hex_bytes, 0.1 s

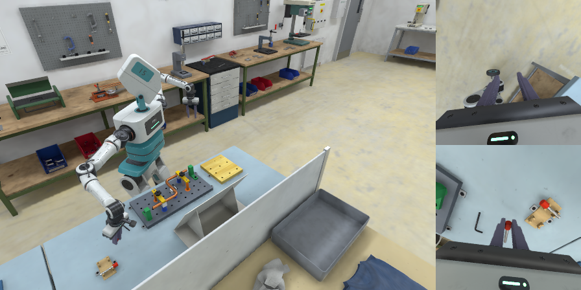R -526 1080 760, -24 97 10, -35 1 -94, 18. L -235 964 1875, 0 100 0, 99 0 -15, 50. Base. Camera 1147, -1 56 83, 100 2 0

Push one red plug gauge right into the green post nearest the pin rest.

7EF79C7F38898109DDFF28008008008008008009BF800800800
